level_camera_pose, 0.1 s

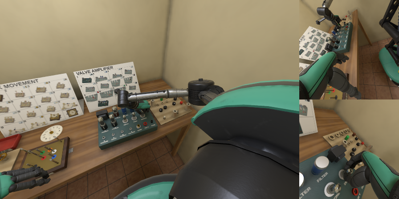R -43 494 415, 2 100 3, 75 -3 66, 12, tips 16 34 124, 25 60 125, 7 62 125, -10 43 56, -22 42 51. L -379 426 17, 0 100 0, -62 0 -79, 96, tips 15 12 123, 21 -106 124, 4 -106 125, -13 -107 122, -28 -104 102. Base. Head -37 42. Camera 588, 1 68 73, 100 -1 0
R489623354502600503575497566012t500500500i500500500m500500500r500500500l500500500 L405606254500600500438500421096t500500500i500500500m500500500r500500500l500500500 B500500500 E500500

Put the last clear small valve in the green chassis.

R489624354502600503575497566000t500503499i499499500m499499500l501500500
